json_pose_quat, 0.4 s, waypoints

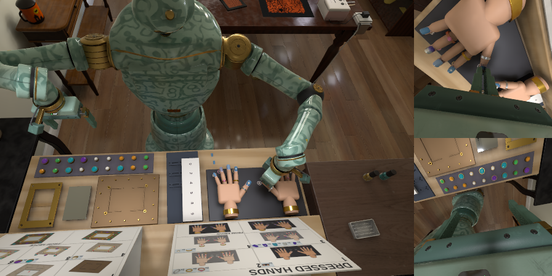R 370 -295 1024, -6 1 -100, 1 -100 -1, 110. L 524 349 859, 5 -6 -100, 69 -72 8, 6. Base. Camera 778 71 1682, -47 7 -88, 5 100 5
{"right": {"position": [0.370, -0.295, 1.024], "rotation": [0.005, -1.000, -0.006, 0.029], "gripper": 0.110}, "left": {"position": [0.524, 0.349, 0.859], "rotation": [0.036, 0.928, 0.371, 0.012], "gripper": 0.006}, "base": [0.000, 0.000, 0.000]}

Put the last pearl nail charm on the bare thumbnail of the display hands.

{"left": {"position": [0.524, 0.350, 0.857], "rotation": [0.038, 0.928, 0.371, 0.015], "gripper": 0.004}}
